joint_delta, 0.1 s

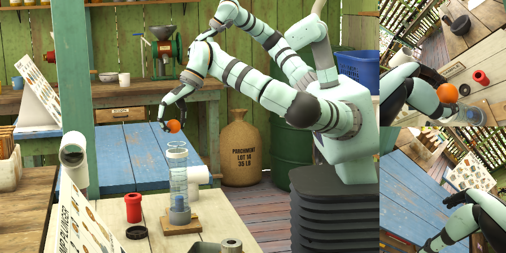R joints 145 88 -89 99 -113 108 -172, 493 -278 362, 0 0 -100, 100 0 0, 81, tips 13 -10 103, 18 89 104, 3 90 105. L joints 100 87 -54 89 112 -116 93, 575 411 263, 0 0 -100, -86 -51 0, 31, tips 13 -16 104, 18 -60 105, 4 -58 105. Torso joints 164. Base. Camera 482 1836 601, 3 -97 -23, -100 -3 -4

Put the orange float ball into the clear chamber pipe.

L486527505477490509477485t501487498i499508498m500504499 B500500500
